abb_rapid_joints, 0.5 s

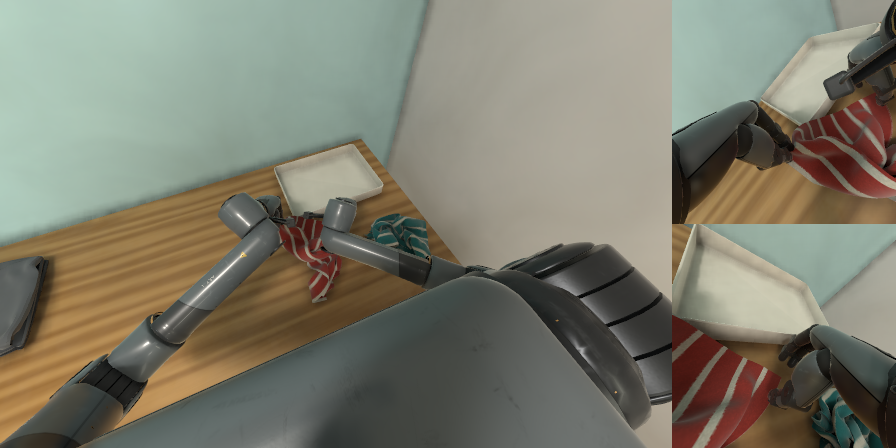R joints 5 30 -42 106 -12 -83 83, 496 -199 840, 0 0 -100, 82 -58 0, 46, tips 16 16 123, 26 78 125, 6 78 125, -15 78 121. L joints 24 28 -54 112 10 -74 47, 509 0 925, -1 0 -100, -94 34 1, 0, tips 14 -40 124, 24 -51 125, 6 -51 125, -13 -47 121. Torso joints 747. Base. Head -22 58. Camera 114 -26 1488, 49 -20 -85, -38 -93 0
T_ROB_R: MoveAbsJ [4.5,30.1,-41.6,106.2,-11.5,-83.0,83.3], vmax, fine, tool0;
T_ROB_R: g_MoveTo 45.9;
T_ROB_R: Set_thumb [16.5,15.6,123.4];
T_ROB_R: Set_index [26.4,78.0,124.7];
T_ROB_R: Set_middle [5.6,78.1,124.6];
T_ROB_R: Set_ring [-15.4,78.4,120.8];
T_ROB_L: MoveAbsJ [24.2,27.7,-53.8,111.8,9.8,-74.5,47.2], vmax, fine, tool0;
T_ROB_L: g_MoveTo 0.0;
T_ROB_L: Set_thumb [14.0,-40.0,124.1];
T_ROB_L: Set_index [23.8,-50.7,125.0];
T_ROB_L: Set_middle [5.6,-50.9,124.8];
T_ROB_L: Set_ring [-12.6,-47.3,120.8];
Set_torso [747.4];
Set_base [0.0,0.0,0.0];
Set_head [-22.1,58.0];

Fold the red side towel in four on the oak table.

T_ROB_R: MoveAbsJ [4.3,29.5,-42.3,103.3,-12.4,-80.5,84.3], vmax, fine, tool0;
T_ROB_R: g_MoveTo 46.1;
T_ROB_R: Set_thumb [16.6,15.4,123.4];
T_ROB_R: Set_index [26.7,78.0,124.7];
T_ROB_R: Set_ring [-15.8,78.4,120.8];
T_ROB_L: Set_thumb [23.6,-82.5,99.9];
T_ROB_L: Set_index [21.9,-24.6,111.3];
T_ROB_L: Set_middle [5.6,-38.2,117.7];
T_ROB_L: Set_ring [-12.8,-47.3,120.8];
Set_head [-22.0,57.9];
